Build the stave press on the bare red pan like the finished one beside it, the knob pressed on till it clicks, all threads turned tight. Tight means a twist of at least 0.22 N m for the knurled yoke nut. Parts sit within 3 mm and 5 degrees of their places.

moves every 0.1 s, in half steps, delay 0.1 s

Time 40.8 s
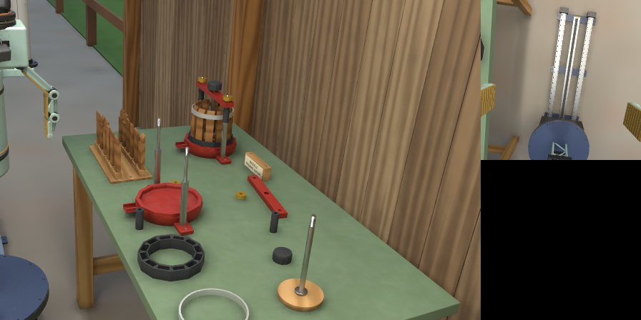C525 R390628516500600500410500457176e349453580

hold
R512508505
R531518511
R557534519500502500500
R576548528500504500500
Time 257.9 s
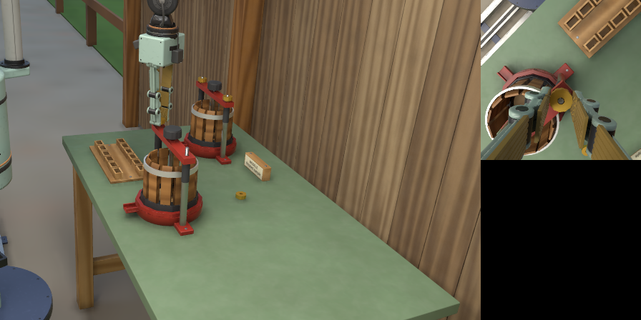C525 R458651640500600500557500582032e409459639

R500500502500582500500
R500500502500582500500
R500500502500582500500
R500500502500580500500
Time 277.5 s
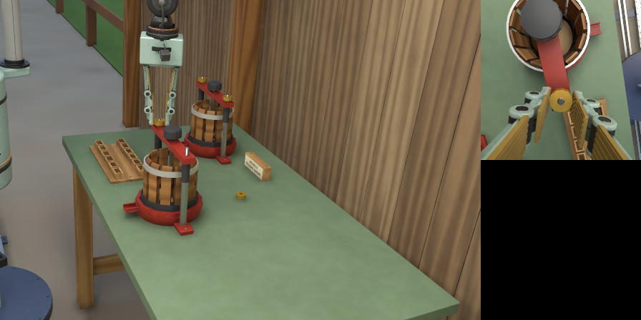C525 R458652640500600500400500498032e410460639

R500500500500582500500
R500500500500582500500
R500500500500580500500
R500500500500580500500
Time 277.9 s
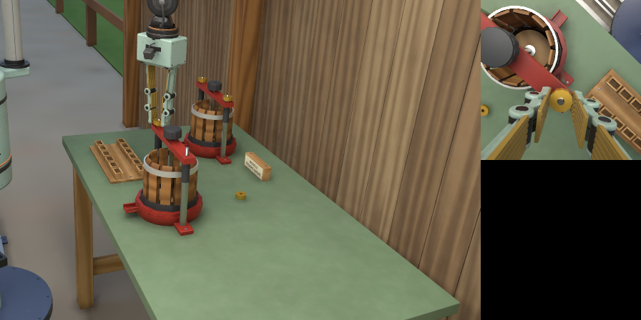C525 R458652640500600500418500557032e410460639

R500500500500582500500
R500500500500578500511
R500500500500554500500
R500500500500528500500
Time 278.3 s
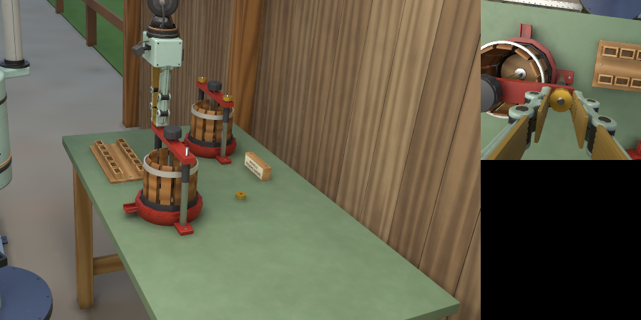C525 R458652640500600500465500594032e410460639

R500500500500512500500
hold
hold
hold
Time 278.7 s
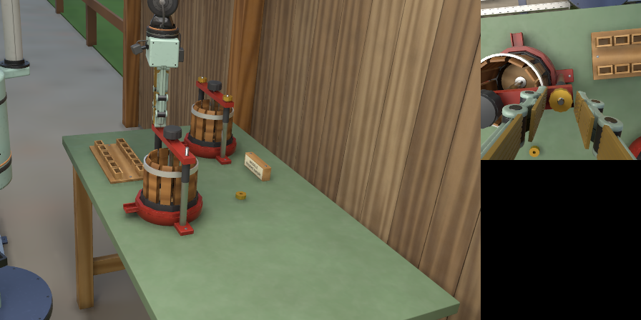C525 R458652640500600500478500598043e410460639

hold
R500500500500466500500
R500500500500430500500
R500500500500418500500
R500500500500418500500
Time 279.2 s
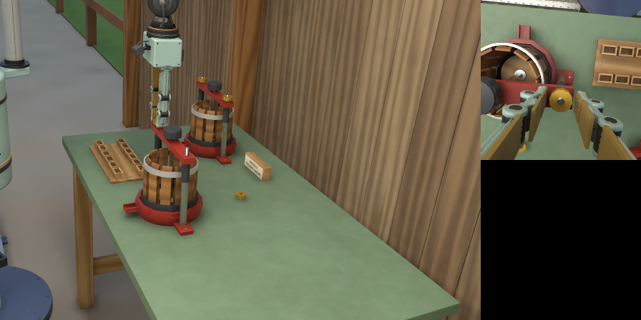C525 R458652640500600500454500589043e410460639

R500500500500418500500
R500500500500418500500
R500500500500418500500
R500500500500418500500
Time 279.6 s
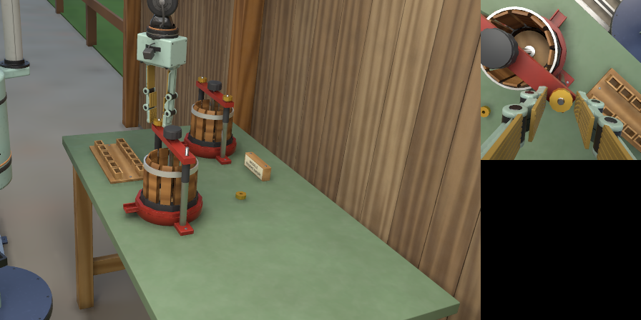C525 R458652640500600500411500545043e410460639

R500500500500418500500
R500500500500418500500
R500500500500418500500
R500500500500418500500
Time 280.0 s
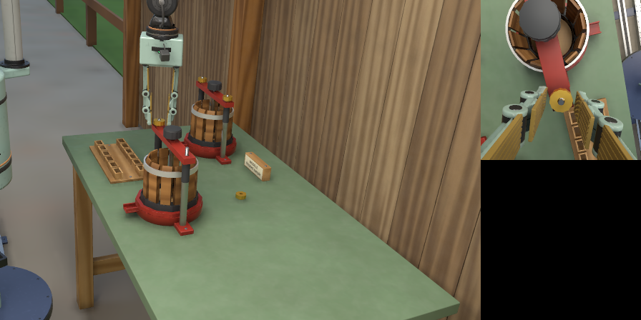C525 R458652640500600500401500485043e410460639

R500500500500420500500
R500500500500420500500
R500500498500418500500
R500500498500418500500
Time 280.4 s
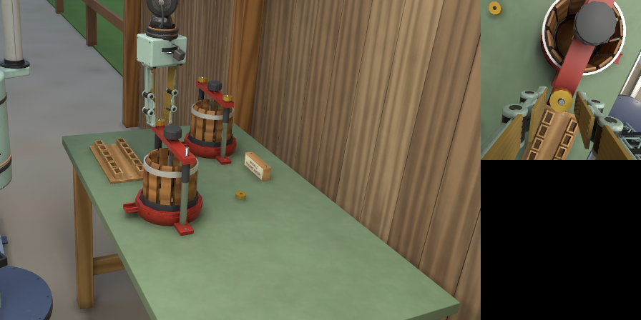C525 R458652640500600500428500430043e410460639

R500500500500418500500
R500500500498418500500
R500500500498418500500
R500500500500418500500
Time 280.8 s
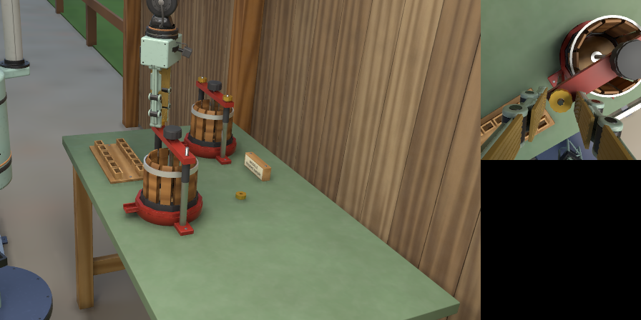C525 R458652640500600500490500400043e410460639

R500500500500418500500
R500500500500420500500
R500500502500420500500
R500500500500418500500
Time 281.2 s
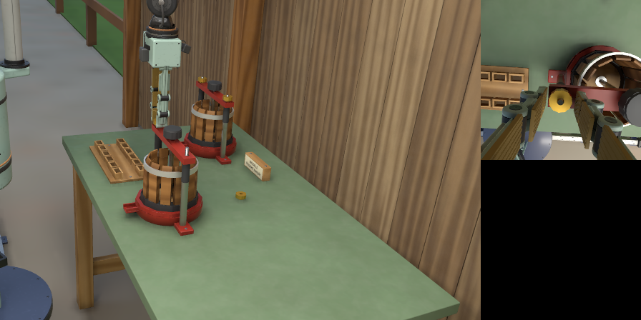C525 R458652640500600500543500410043e410460639

R500500500500418500500
R500500500500418500500
R500500500500418500500
R500500500500418500500
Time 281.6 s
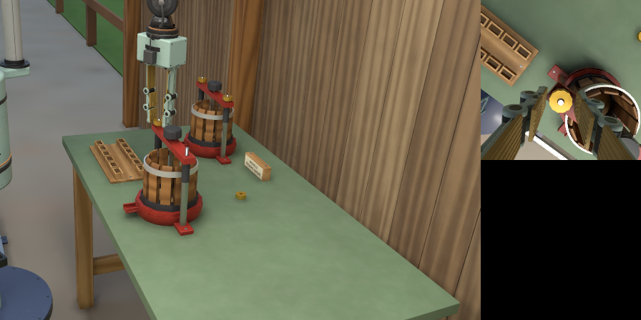C525 R458652640500600500588500452043e410460639

R500500500498418500500
R500500500498418500500
R500500500500420500500
R502500498500420500500
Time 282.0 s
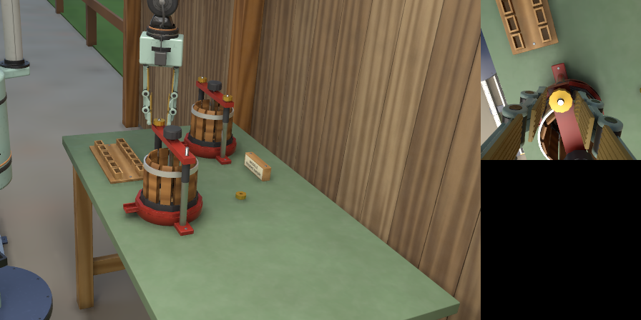C525 R458652640500600500598500520043e410460639

R500500500500418500500
R500500502500418500500
R500500500500422500460
R500500500500446500460
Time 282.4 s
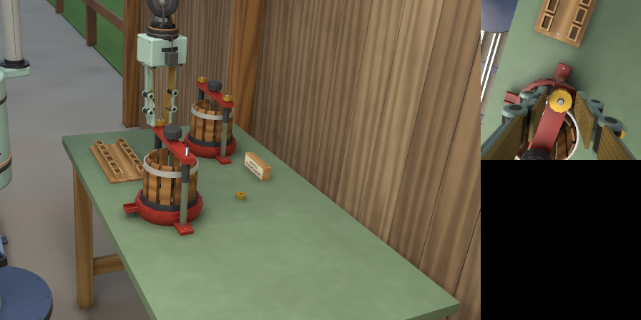C525 R458652640500600500569500573043e410460639

R500500500500476500460
R500500500500522500464
R500500500500562500500
R500500500500580500500
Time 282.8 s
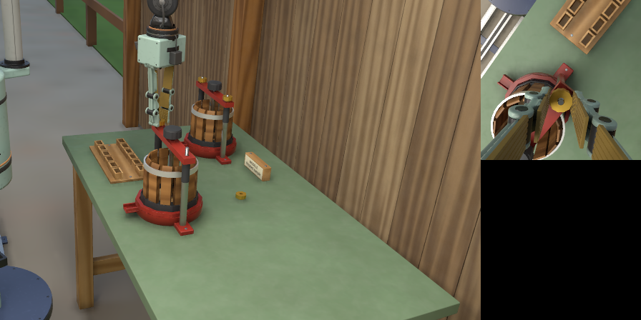C525 R458652640500600500566500575033e410460639

R500500500500582500500
R502500500500582500500
R502500500500582500500
R502500500500582500500
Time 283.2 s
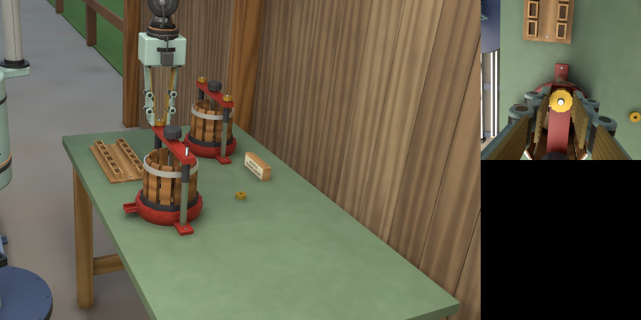C525 R458653640500600500597500523033e410460639

R502500500500582500500
R502500500500580498500
R502500500500580498500
R502500500500580500500
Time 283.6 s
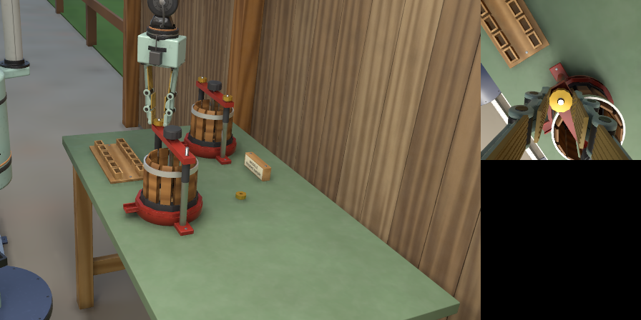C525 R458653640500600500593500463033e410460639

R502500500500582500500
R502500500500582498500
R502500500500580498500
R502500500500580498500
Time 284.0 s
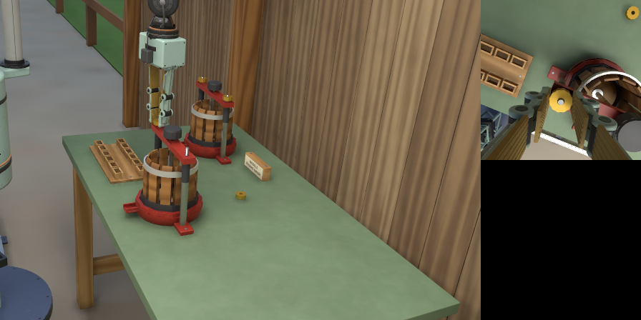C525 R458653640500600500554500416033e410460639

R502500500500582500500
R500500500500582500500
R500500500500584500500
R500500500500584500500
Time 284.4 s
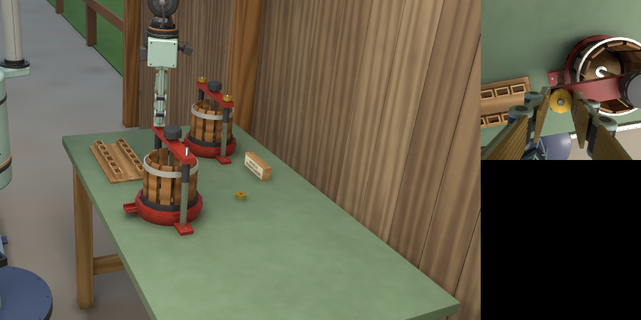C525 R458653640500600500505500400034e410460639

R500500500502582500500
R500500500502582500500
R500500500500584500500
R500500500500584500500
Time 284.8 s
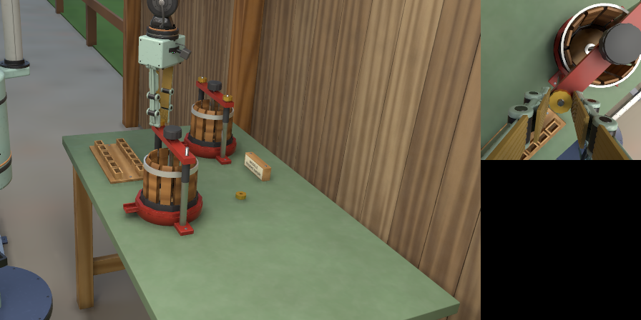C525 R458653640500600500446500416034e410460639

R500500502500582500500
R500500502500578500500
R500500500500558500500
R502500500500532498500
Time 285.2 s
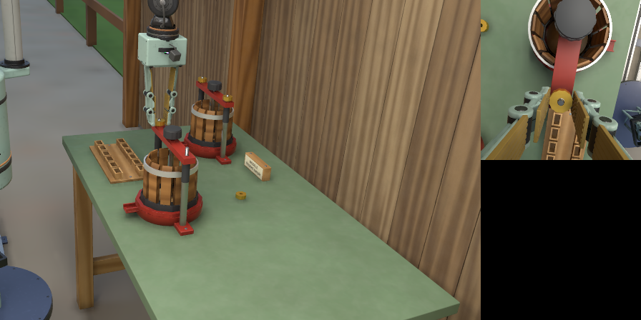C525 R458653640499600500406499467033e411460639

hold
hold
hold
R500500502502534500500
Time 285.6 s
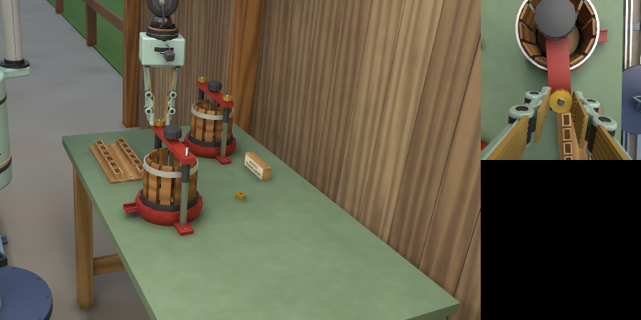C525 R458653640500600499403500475032e410460639

R500500502502568500500
R500500500500564500500
R500500500500538500500
R500500500500518500500
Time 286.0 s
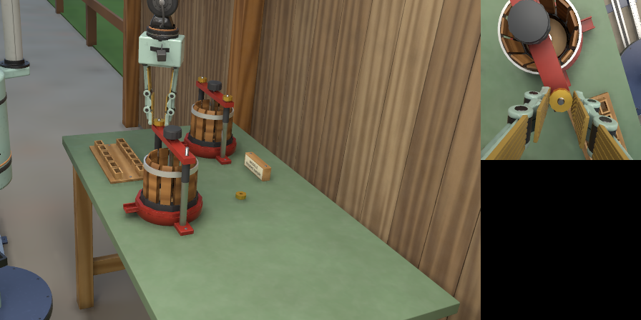C525 R458653640500600500401500512033e410460639

hold
hold
R500500500500500500515
hold
hold
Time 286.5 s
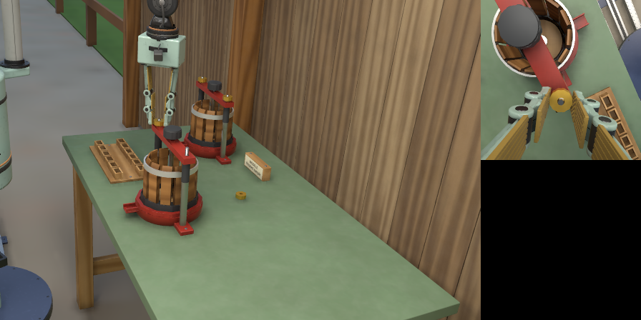C525 R458653640500600500401500517033e410460639

hold
hold
hold
hold
R500484500
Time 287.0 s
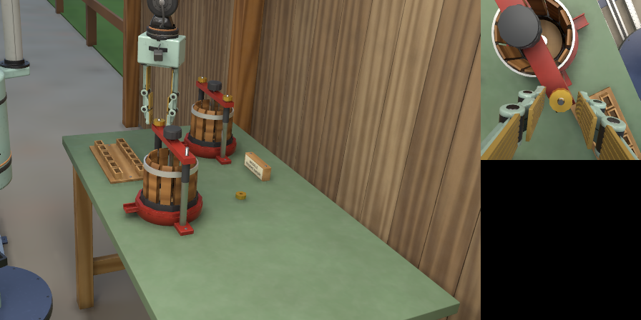C525 R458653640500600500401500517048e410460639

R500460500
R512436501
R532426501500500500506
R560464501
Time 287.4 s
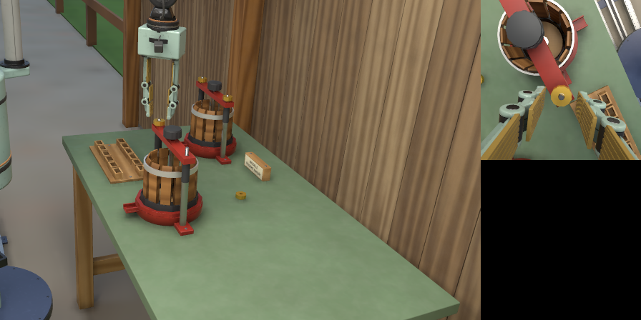C525 R459645640500600500401500517048e404456639

R584522501
R598568502
R596576502
R594574502
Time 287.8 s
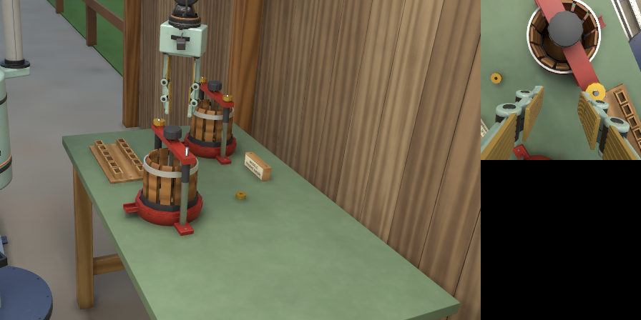C525 R475646640499600500401499517054e412462639

R596576504
R594576504
R592574501
R594576502
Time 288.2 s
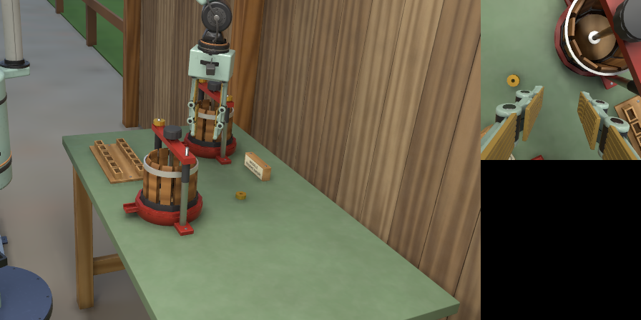C525 R497663641497600500401498517054e435483640

R594578502
R590580501
R584588503
R564596501
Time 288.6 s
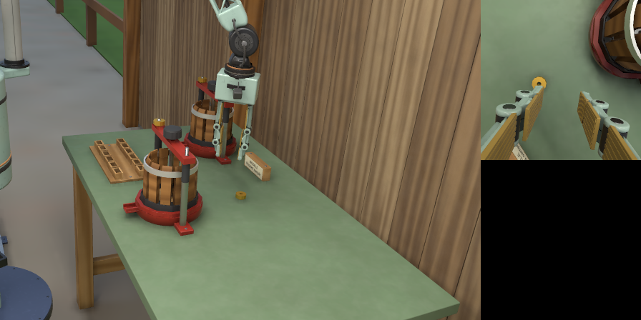C525 R517680641497600500401497517054e450503640

R540604501
R520592500
R506568500
R500536500
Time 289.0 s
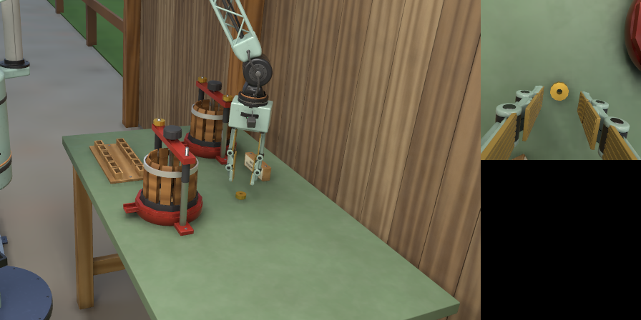C525 R525698641497600500401498517054e458517640

hold
R500504500
hold
hold
